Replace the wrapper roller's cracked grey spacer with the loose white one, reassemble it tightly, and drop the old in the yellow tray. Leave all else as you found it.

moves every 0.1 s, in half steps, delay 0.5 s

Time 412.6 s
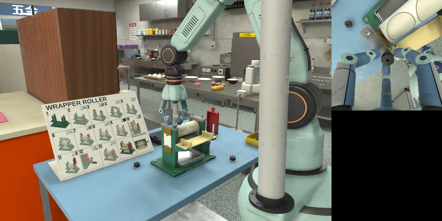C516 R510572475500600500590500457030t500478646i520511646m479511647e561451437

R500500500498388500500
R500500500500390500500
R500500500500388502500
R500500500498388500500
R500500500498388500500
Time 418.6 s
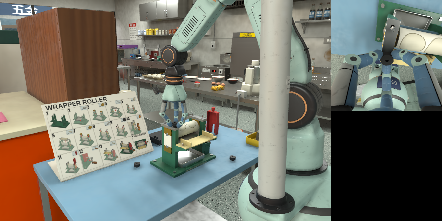C516 R510573475500600500598500518020t500483646i515510647m484509647e561451437

Ri504501499m497502499
R500500500500492500500i502500500m499501500
R500500500500452500500
R500500500500412500500m501500500
R500500500500394500500
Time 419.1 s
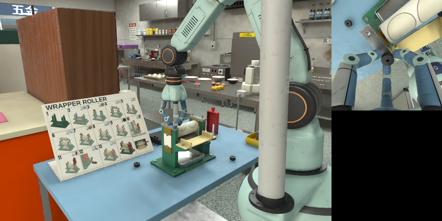C516 R510573476500600499591500458028t500478646i518512647m480511647e561451437

R500500500500390500500
R500500500500390500500
R500500500498390500500
R500500500498390500500
R500500500500388500500
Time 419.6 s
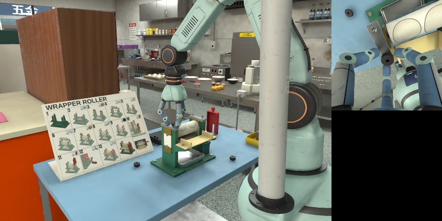C516 R510573475500600500600500502033t500476646i521513647m479512647e561451437

R500500500500388500500
R500500500498388500500
R500500500498390500500
R500500500500388500500
R500500500500390500500
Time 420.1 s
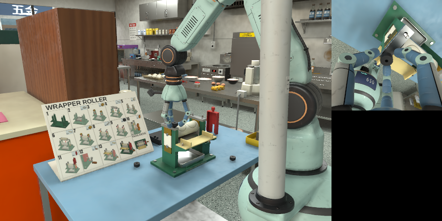C516 R510573475501600500540500592033t500476646i521513647m479512646e561451437

R500500500498388500500
R500500500498390500500
R500500500500388500500
R500500500500386500500
R500500500500388500500
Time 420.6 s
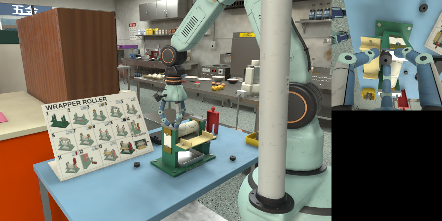C516 R510573475500600501449500586033t500476646i521513647m479512646e561451437

R500500500500388500500
R500500500500390500500
R500500500500390500500
R500500500500390500500
R500500500500388500500
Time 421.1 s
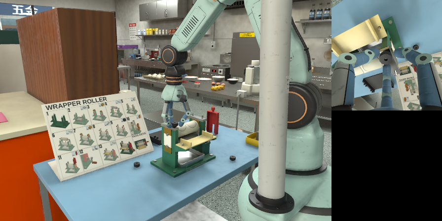C516 R510573475500600500400500499033t500476646i521513647m479512646e561451437

R500500500500390498500
R500500500500388498500
R500500500500388500500t500505500i496497500m504497500
R500500500500388500500
R500500500500396500500i496497500m504498500
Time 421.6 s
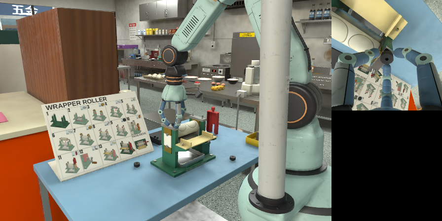C516 R510573475499600500459500409033t500476646i521513647m479512646e561451437

R500500500500434500500t500505500i499499500m504498500
Rt500505500m504498500
Rm504498500
Rt500501499i495497498m503498498
R500500500500508500500t500504497i490494496m507496496
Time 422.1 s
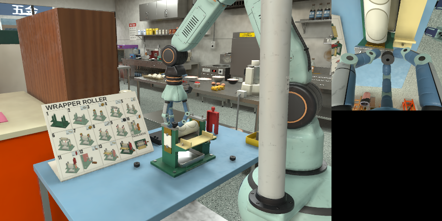C516 R510573475500600500549500413025t500480646i518511647m482510647e561451437

R500500500500546500500t500508496i487492494m511493494
R500500500500588500500t500508496
R500500500500606500500t500507497i488496495m509494495
R500500500500612500500i487496494m510494495
R498500500500610500500
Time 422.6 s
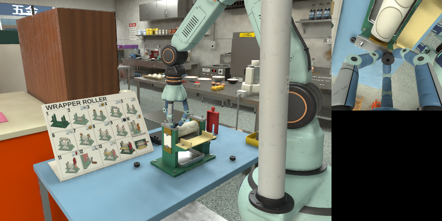C516 R510573475500600500563500423021t500483646i518510647m484509647e561451437

R498500500500612500500t500508497
R498500500500610500500
R498500500500612500500
R496500499502614500500
R496500499502612500500
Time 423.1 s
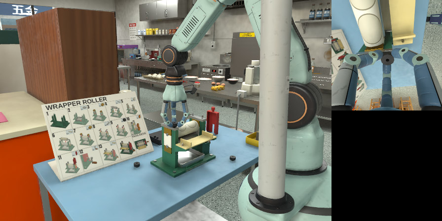C516 R510573476500600500484500401020t500483646i517509647m485509646e561451437

R496500499500610502500
R496500499500610502500t500509496i488498495
R496500501500610500500
R496500501500614500500
R496500501502612500500
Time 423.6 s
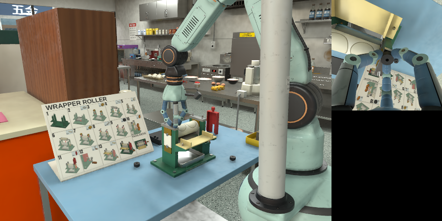C516 R511573475500600501407501464020t500482647i517508646m485508646e561451437

R496500501502610500500
R496500501501610502500
R498500501501610502500
R497500503500610500500
R497500503500610500500
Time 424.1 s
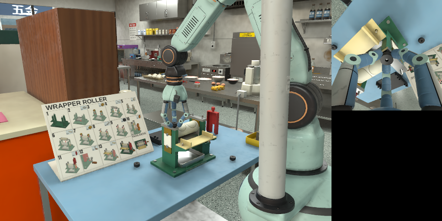C516 R511573475501600500429501570020t500483647i516509646m484508646e561451437

R497500503502614500500
R498500501502612500500i491496496m512495494
R498500501502612500500
R500500502502612500500
R500500502502610500500
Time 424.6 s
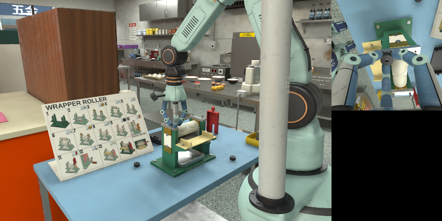C516 R510573475501600499514500599020t500483646i515509646m484508646e561451437

R500500502502612500500t500506497i493497497m509495496
R500500502500612500500t500502499i497499499m503498499
R500500502500606500500t500499500i501501500m499500500
R500500500500564500500t500497500i502501500m497501500
R500500500502524500500t500495500i504502500m496502500
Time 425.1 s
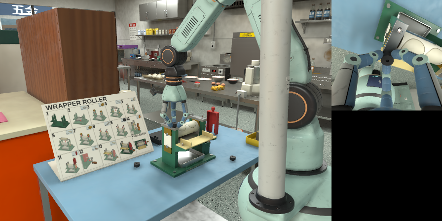C516 R510573475501600500593500538020t500484646i516510646m484509646e561451437

hold
Rt500496500i502501500
R500500500500490500500
R500500500498452500500
R500500500498412500500
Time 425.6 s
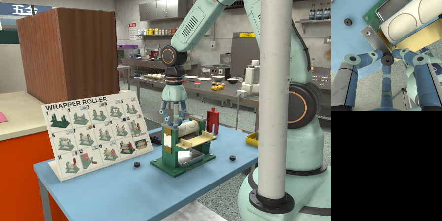C516 R510573476500600500591500458026t500481646i518511647m481510647e561451437

R500500500500394500500
R500500500500390500500
R500500500500390500500
R500500500500390500500m500501500
R500500500498390500500
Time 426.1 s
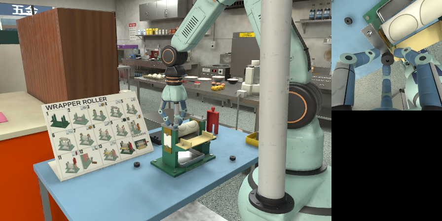C516 R510573475500600499600500491031t500477646i520512647m479511647e561451437

R500500500498388500500
R500500500500388500500
R500500500500390500500
R500500500498390500500
R500500500498388500500
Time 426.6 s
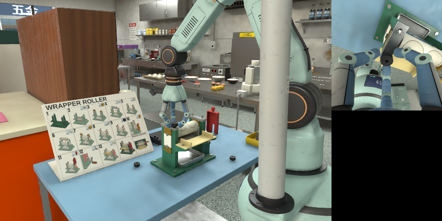C516 R510573475500600500567500575031t500477646i520512647m479512647e561451437

R500500500500390500500
R500500500500388500500
R500500500500390500500
R500500500500388500500
R500500500498390500500
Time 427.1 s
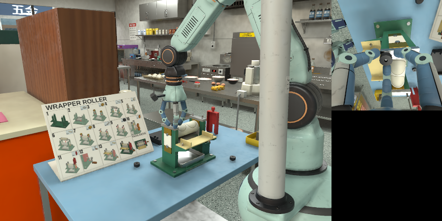C516 R510573475501600500459500591031t500477646i520512647m479512647e561451437

R500500500498388500500
R500500500500390500500
R500500500500392500500
R500500500500388500500
R500500500500388500500
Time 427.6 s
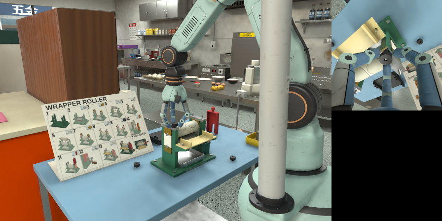C516 R510573475500600501402500520031t500477646i520512647m479512647e561451437

R500500500500390500500
R500500500500388500500
R500500500500388500500
R500500500500388500500t500504501i495497500m505497500
R500500500500388500500
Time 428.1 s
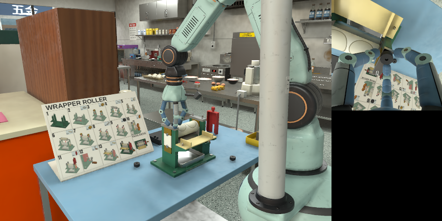C516 R510573475500600500433500426031t500477646i520512647m479512647e561451437

R500500500500398500500t500504501i495497500m505497500
R500500500500436500500t500506499i500499499m505497499
Rt500506499i501500499m505497499
Rt500502499i498498499m502499499
Rt500503498i492495497m506497497
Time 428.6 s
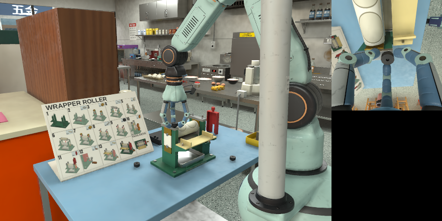C516 R510573475500600500531500405028t500478647i519511647m481511647e561451437

R500500500500508500500t500506497i488493495m509495495
R500498500500544500500
R500498500500582500500i490495496
R500498500500600500500
R500498500502604500500t500507497i488495495m510495495
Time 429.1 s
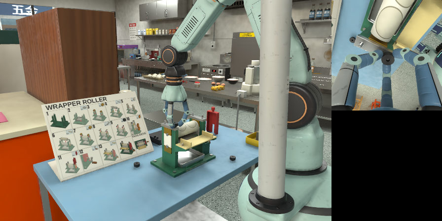C516 R510573475500600500565500424021t500483647i517510647m484509647e561451437

R500498500502606500500t500508496i487494494m511494495
R500498500500606500500t500509496
R498500500500604500500i486495494
R498498500500602500500
R499498498500604500500
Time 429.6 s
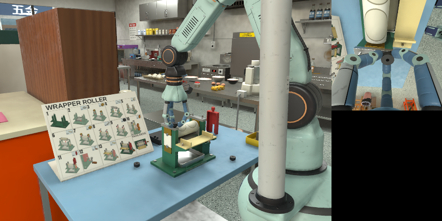C516 R510573475500600500501500400020t500483647i517509647m485508646e561451437

R498498500500602500500
R498498500500606500500
R498498500500606500500
R496498499502604500500
R496498499502604500500
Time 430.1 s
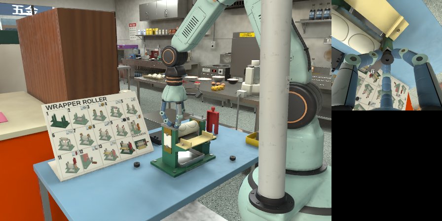C516 R510573476500600500423500436019t500483647i517509647m486508647e561451437

R496498499501604502500i488496494m512497494
R496498499500604502500
R496498501500606500500
R496498501500604500500
R496498501502604500500
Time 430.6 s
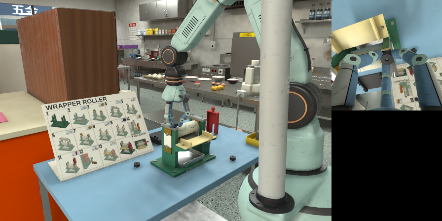C516 R511573475501600500404501528019t500482647i516509647m485507647e561451437

R496498501502604500500
R496498501501604502500i490494495m514497494
R497498503501602502500
R497498503500602500500
R497498503500598500500
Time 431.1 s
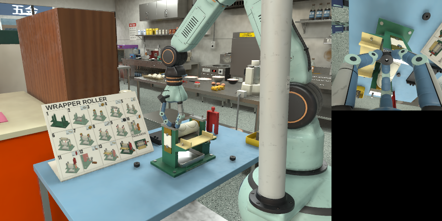C516 R511573475501600500470501595019t500482647i515509646m484507647e561451437

R497498503502562500500
R497498503502522500500
hold
hold
R497498503500542502500
